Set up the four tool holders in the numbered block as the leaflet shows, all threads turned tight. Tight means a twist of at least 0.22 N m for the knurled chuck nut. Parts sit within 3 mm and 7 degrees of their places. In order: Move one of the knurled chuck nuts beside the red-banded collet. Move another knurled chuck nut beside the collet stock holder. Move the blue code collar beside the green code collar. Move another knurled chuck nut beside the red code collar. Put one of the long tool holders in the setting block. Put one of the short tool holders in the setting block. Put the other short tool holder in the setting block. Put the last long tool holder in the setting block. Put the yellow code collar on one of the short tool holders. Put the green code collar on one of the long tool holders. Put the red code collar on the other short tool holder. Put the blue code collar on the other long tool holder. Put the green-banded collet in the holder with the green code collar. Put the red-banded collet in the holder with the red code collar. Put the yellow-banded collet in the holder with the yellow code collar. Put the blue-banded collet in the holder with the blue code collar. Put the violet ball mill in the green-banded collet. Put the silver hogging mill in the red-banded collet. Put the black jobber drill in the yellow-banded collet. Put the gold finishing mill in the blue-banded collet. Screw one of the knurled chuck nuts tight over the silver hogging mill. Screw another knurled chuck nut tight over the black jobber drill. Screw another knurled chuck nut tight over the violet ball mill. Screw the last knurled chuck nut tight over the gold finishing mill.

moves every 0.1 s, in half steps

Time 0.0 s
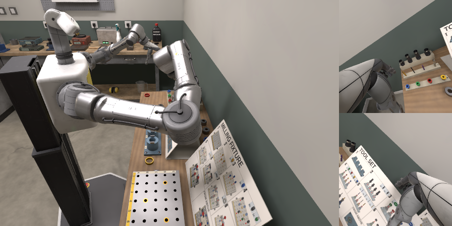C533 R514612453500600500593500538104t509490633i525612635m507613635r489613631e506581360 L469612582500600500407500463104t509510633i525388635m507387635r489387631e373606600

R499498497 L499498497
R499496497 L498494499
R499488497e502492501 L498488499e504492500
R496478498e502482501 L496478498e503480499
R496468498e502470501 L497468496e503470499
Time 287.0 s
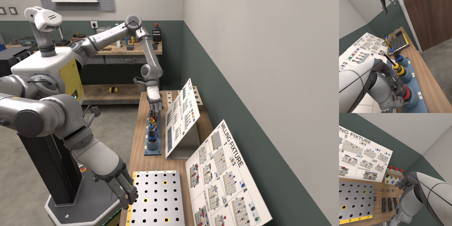C533 R461611329500600500587500450104t509490633i525612635m507613635r489613631e355536336 L472653484499600500467500594043t514479634i525420635m507420635r488419632e439552573

L498500502500512500500t502490500i500510500m500510500r500510500
L498500502500548500500t500501500i500510500r500506500
L500500502500588500500t501492498i500502499m500500499
L501500504500612500500t502478495i499505498m499502498
L500500502498618500500t503467490i498511496m499505497
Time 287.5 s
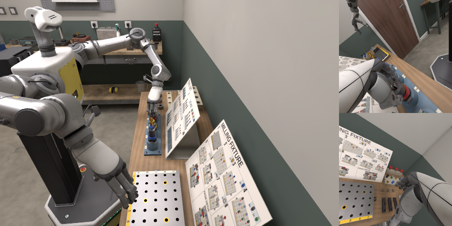C533 R461611330500600500587500450104t509490633i525612635m507613635r489613631e355536336 L471653485500600501530499595035t514475634i525425635m506424635r489427632e442572578

L500500498498616500500t503470491i498514496m500508497
L499498496500616500500t503470491i498518495m500512497r500502500
L499498496502618500500t502471491r500503500
L498498498502618500500t502471491
L498498498502618500500t502470490
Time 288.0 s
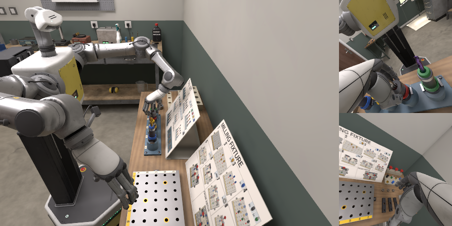C533 R461611329500600500587500450104t509490633i525612635m507613635r489613631e355536336 L472653485500600499597500522034t515474634i525425635m506424635r489430632e451580557

L498498498502618500500t502470490
L498498498502618500500t502471491e514478397
L496498497502618498500t502471491
L496498497502618498500t502471491m500512496
L496498499502618498500t502471491
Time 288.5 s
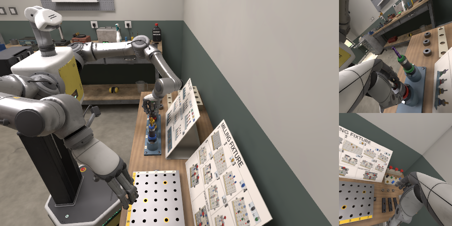C533 R461611329500600500587500450104t509490633i525612635m507613635r489613631e355536336 L472653485500600499568500427034t515474634i525425635m507424635r489430632e454574535

L498498500500616498500t502471491
L498498500500616500500t502471491e491446472
L498498500500618500500t502471491
L498498500500618498500t502471491
L498498500500616498500t502471491
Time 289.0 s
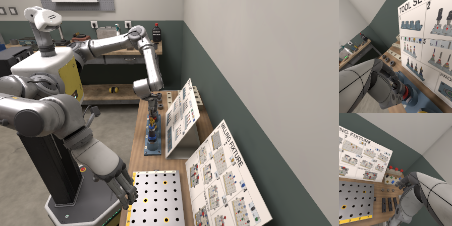C533 R461611329500600500587500450104t509490633i525612635m507613635r489613631e355536336 L472653485500600499470499405033t515474634i525425635m507424635r489430632e452561531

L498498500500614498500t501471491
L498496500500602500500t501471491
L498496500500586500500t501471491
L498498500500578500500t501471491
L498498500500576500500t501474493i499515496m500511497
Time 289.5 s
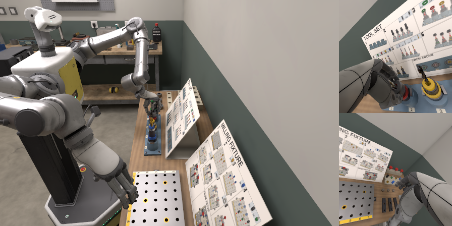C533 R461611330500600500587500450104t509490633i525612635m507613635r489613631e355536336 L471653485499600500409500459033t515474634i525425635m507424635r489430632e448552542

L498498500498576500500t501472491i498516495m500511496
L498498502498576500500t501474492e482482558
L498498502498576500500t500480495i499512497m500509497
L498496500500578500500t500478494i499513497
L498498502500578500500t500474493i499514496m500510497
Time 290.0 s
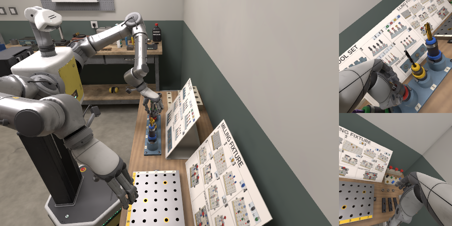C533 R461611329500600500587500450104t509490633i525612635m507613635r489613631e355536336 L471653484500600501404499527034t514475634i525426635m506424635r489430632e444547556

L500498502498578500500t501471491i499516496e478484543
L499498504498576502500t501470490m500511496
L497498504498572502500t501470490
L503498505498546500500t500471491m501512496
Lt500473491i498513496m501514495
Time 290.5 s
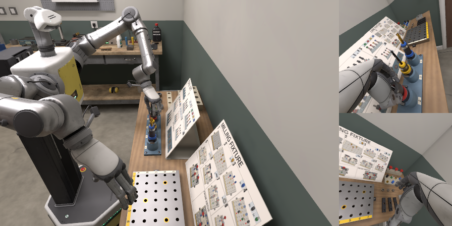C533 R461611329500600500587500450104t509490633i525612635m507613635r489613631e355536336 L471653484500600500432500573031t515473633i525429635m506423635r488430632e439541561

Lt500472491r500503499
L505498505500500500500t500472491
L500500502t500472491
Lt499472491
Lt499472491
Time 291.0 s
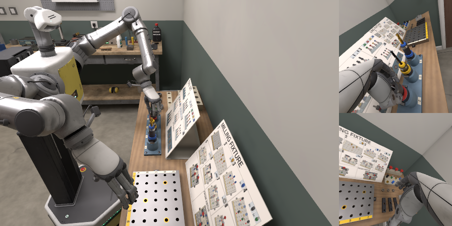C533 R461611329500600500587500450104t509490633i525612635m507613635r489613631e356536336 L471653484500600500432500573030t515473633i525430635m506423635r488431631e439541561

Lt499472491
L498498502t499472491
Lt499472491
Lt499473491m501515495
Lt499472491i499511496
L498498502500500500500t498473491
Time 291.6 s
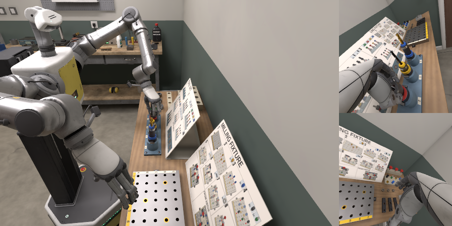C533 R461611329500600500587500450104t509490633i525612635m507613635r489613631e355536336 L470653484500600500432500573030t515473633i525430634m506423635r488431631e439541561

Lt498473491
Lt498472491i498510497
Lt498472491
Lt498472491
L499498504t498484496i499506498m500508497r500501500
L505498507t500499500i500501500m500501500r500501500
L507498507500500500500t500501500i501500500m500499500r500499500
Li500499500
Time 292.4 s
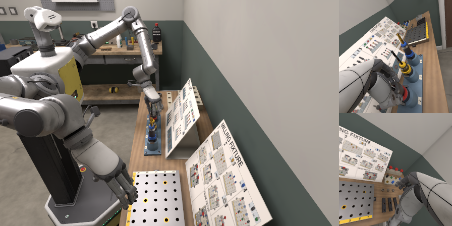C533 R461611329500600500587500450104t509490633i525612635m507613635r489613631e355536336 L471653484500600500432500573033t514475634i525429635m506422636r488431631e439540560

Lt500499500m500499500r500498500
L501498504t500499500i499499500m500499500r500498500
L499486504500486500500t500502500i500497500m500496500r500495500
L499462504500458500500t499506499i499490500m500493500r500489500
L498436502500430500500t498510499i499485500m500490500r500487500e491488506
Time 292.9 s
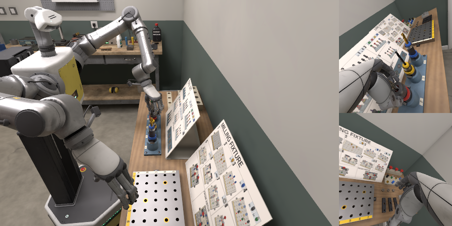C533 R462611329500600500587500450104t509490633i525612635m507613635r489613631e355536336 L472650485499600500423499563043t514480634i525423635m507417636r488424631e438540563

L498418502500412498500t498511500i499485501m500489500r500486500e488460474
L495420503500416498500t499507500i500492500m500493499r500489500e485450457
L494438509502440498500m500498500
L494468532502456500500m500501500
L492494568500456500500
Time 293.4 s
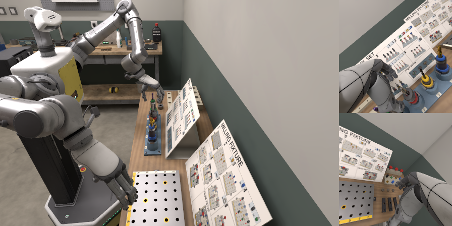C533 R461611329500600500587500450104t509490633i525612635m507613635r489613631e355536336 L471634487500600500400500507065t512490633i525409635m507408635r488408632e434531558

L489514596500448500500
L489526608500442500500e495510530
L493534610502440500500e499516526
L495538611502438500500e503522529
L497542611502436500500e505530531
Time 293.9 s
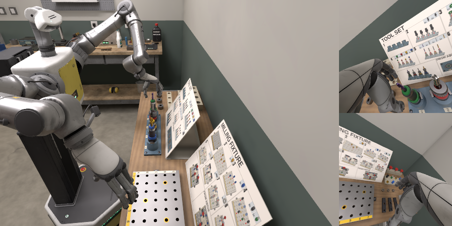C533 R461611329500600500587500450104t509490633i525612635m507613635r489613631e355536336 L470640514500600499410500457065t512490633i525409635m507409635r488408631e432534567

L499544611502436500500e504534533
L501546612502436502500e504538535
L503546610502438500500e504540537
L505548609502438500500e504544537
L509550607502438500500e502544537
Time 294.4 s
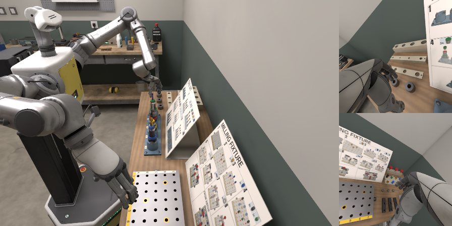C533 R461611330500600500587500450104t509490633i525612635m507613635r489613631e355536336 L472652542500600499447499415065t512490633i525409635m507409635r488408631e432543578

L510554605500436500500e505550531
L513558600500438500500
L512558583502446500500
L508556558502458498500
L505542531502474498500
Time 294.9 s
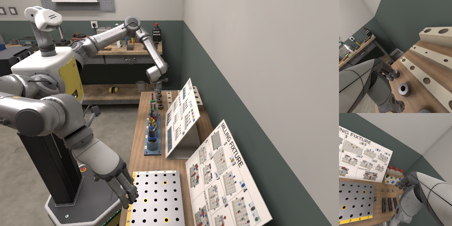C533 R461611330500600500587500450104t509490633i525612635m507613635r489613631e355536336 L475666564499600500493499400065t512490633i525409635m507409635r488408631e434557585

L502520513
L499504504500498500500
hold
hold
hold
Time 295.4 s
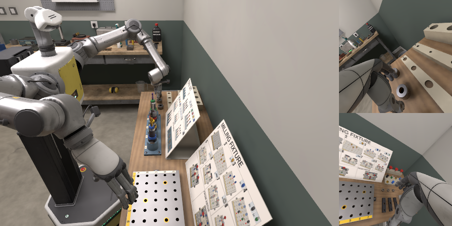C533 R461611329500600500587500450104t509490633i525612635m507613635r489613631e355536336 L475670566500600500501500400065t512490633i525409635m507409635r488408631e435559585

hold
L500500502
hold
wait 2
L498516500t501496501i500504501m500503500r501503500
L498532500500500498500t501492501i500507501m500507500r501507500
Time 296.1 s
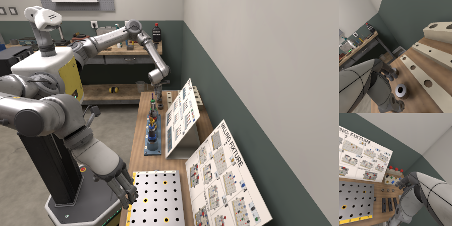C533 R461611329500600500587500450104t509490633i525612635m507613635r489613631e355536336 L476673566500600500501500400061t512488634i525411636m507410635r489410632e435560584

L500538502t502490500i500510500m500510500r500510500
L498532502t502489500i500511500m500511500r500510500
L498520502t502490500i500511500m500511500r500510500
L498510502t501491500i500506500m500510500r500511500
L498502502t500499500i500501500m500502500r500506500
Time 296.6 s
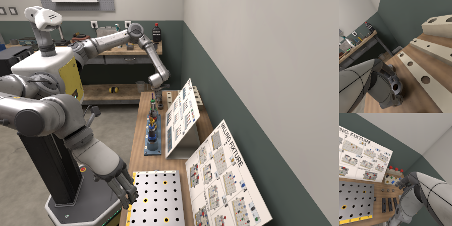C533 R461611329500600500587500450104t509490633i525612635m507613635r489613631e355536336 L476679566500600500501500400036t514476634i525424636m506424636r489425632e438565583

Lt500493499i500505499m500501499r500505500
L498502502t501484496i499510497m500503498
Lt502477494i499514497m500506498
L498496502t502479494i498513497
L499474496500494500500t502478494i498515496m500509498r500502500
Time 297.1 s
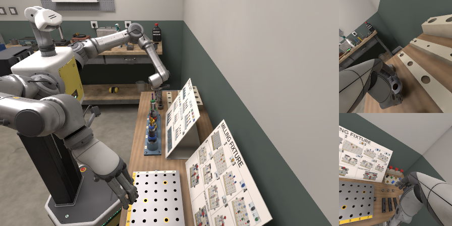C533 R461611329500600500587500450104t509490633i525612635m507613635r489613631e355536336 L476678566500600500501500400034t515474634i525424636m507423635r489430632e438565583

L502448486498486500500t502479494
L505424470498476500500t501479494
L506414456500468500500t502478494
L505412446500464500500t502478494e511464463
L507416440500464500500t502478494
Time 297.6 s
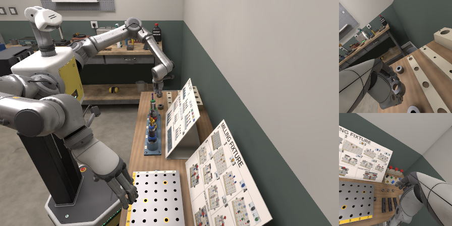C533 R461611329500600500587500450104t509490633i525612635m507613635r489613631e355536336 L478658556501600500526500403034t514475634i525425636m506424636r489431632e437556580

L505420436500464500500t502478494
L504422432500464502500t502478494
L503426427500462502500t502478494
L501432423500462500500t502478494
L500436419500464500500t502478494
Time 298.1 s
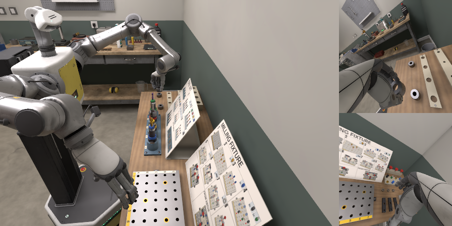C533 R461611329500600500587500450104t509490633i525612635m507613635r489613631e355536336 L479639537500600501557500418034t514475634i525425636m506424636r489431632e440550569

L501440417498464500500t502478494
L497444414498464500500t501478494e518490444
L495450412498464500500t501478494e517490440
L496454410500464500500t501478494
L494460408500462500500t501478494
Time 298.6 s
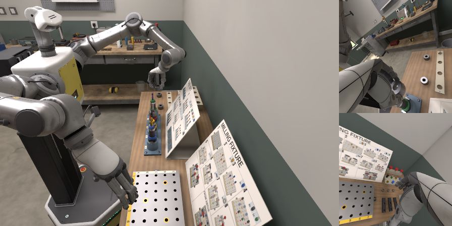C533 R461611329500600500587500450104t509490633i525612635m507613635r489613631e355536336 L478626513500600501580501440034t514475634i525425636m506424636r489431632e444547555

L492466405498464500500t501478494
L491472403498464500500t501478494
L491480403498464498500t501478494
L489486401498464498500t501478494
L487492400498464500500t501478494e511514437
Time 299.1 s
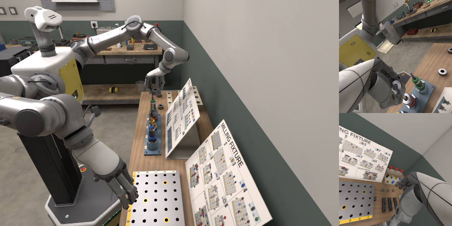C533 R461611329500600500587500450104t509490633i525612635m507613635r489613631e355536336 L476620487500600501595500469034t514475634i525425636m506424636r489431632e448549540

L487500400498462500500t501478494
L487512404498464500500t501478494
L485524412498466500500t501478494
L488532433498472500500t501478494
L491534458498480498500t501478494
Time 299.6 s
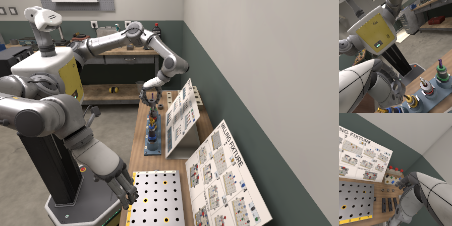C533 R461611329500600500587500450104t509490633i525612635m507613635r489613631e355536336 L473625465499600501600501498034t514475634i525425636m506424636r489431632e450555527

L495522483t501478494
Lt501478494
Lt501478494
Lt501478494
Lt501478494
Lt501478494
